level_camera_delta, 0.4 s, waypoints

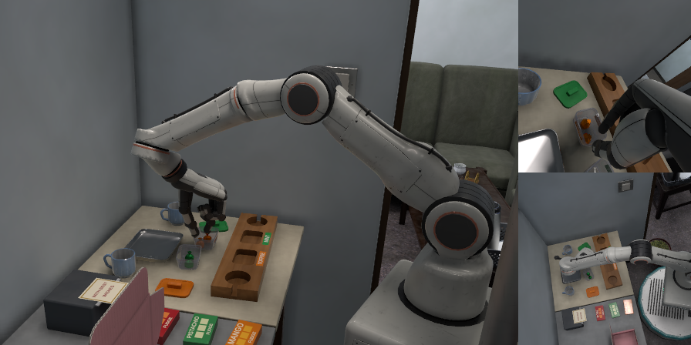R -129 643 1213, 1 100 -1, 84 0 54, 3, tips 21 49 177, 23 85 178, 9 62 104, -14 58 93, -31 57 83. Base. Camera 708, 1 37 93, 100 -4 0

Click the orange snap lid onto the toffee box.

R500500500500500500560t500453502i498547502m500500500r500499501l500499501 B500500500
